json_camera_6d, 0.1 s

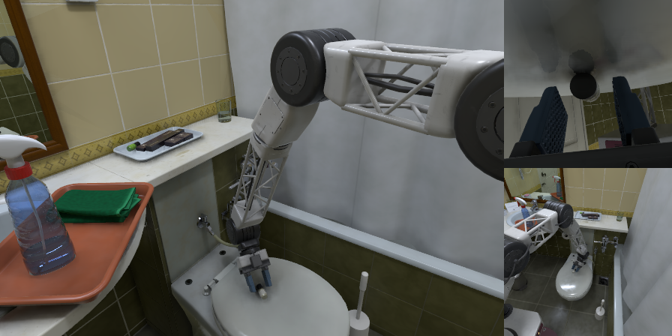R 26 379 979, 30 91 -28, 92 -21 33, 45. Camera 1240, -4 -90 -44
{"arm": {"position": [0.026, 0.379, 0.979], "rotation": [-0.244, 0.354, 0.903, 0.921, -0.206, 0.330], "gripper": 0.045}}

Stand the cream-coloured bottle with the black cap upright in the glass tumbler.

{"arm": {"position": [0.026, 0.378, 0.979], "rotation": [-0.249, 0.355, 0.901, 0.922, -0.199, 0.333], "gripper": 0.015}}
